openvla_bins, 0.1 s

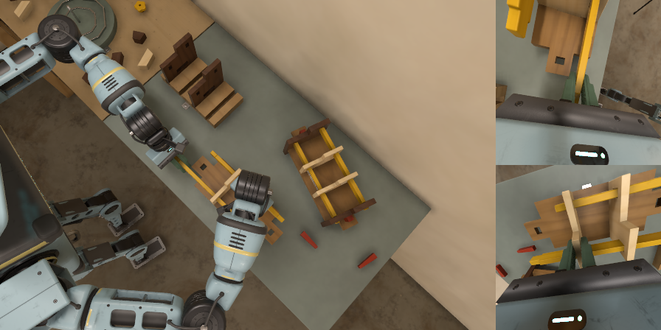R 9 100 998, -1 24 97, -72 -67 16, 12. L -194 4 1073, 36 54 76, -69 70 -17, 12. Base. Camera 1137, 0 -23 -97

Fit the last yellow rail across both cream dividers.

128 128 128 128 128 128 0 136 136 126 128 128 128 0 128 128 128
